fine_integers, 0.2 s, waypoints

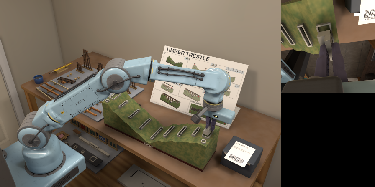R 448 -531 181, 2 0 -100, 6 -100 0, 7. Base. Camera -320 -838 851, 64 53 -55, 63 -78 -2
44752,-53134,18091,31393,1018,271,654,0,0,0

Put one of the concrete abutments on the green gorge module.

44775,-53230,17892,31350,1092,295,0,5,-22,-1
